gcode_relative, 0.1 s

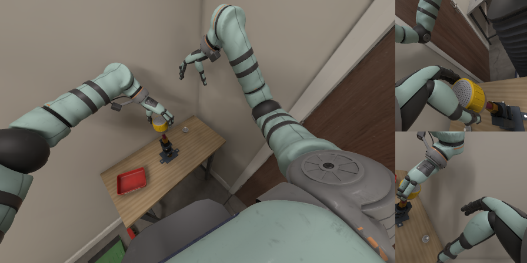R 519 -232 1174, 0 0 -100, 78 63 0, 81, tips 13 -10 103, 18 89 104, 3 90 105. L 480 -68 1042, -1 0 -100, 57 82 -1, 67, tips 12 0 104, 17 -79 105, 3 -79 105. Base. Camera 92 -35 1444, 55 -29 -78, -44 -90 2

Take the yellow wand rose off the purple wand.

T2 G91 G1 X0.0 Y0.0 Z0.0 A0.0 B0.0 C0.0 S53.4
T2 M100 (thumb) 0.0 -5.4 0.0
T2 M100 (index) 0.0 3.4 0.0
T2 M100 (middle) 0.0 5.4 0.0
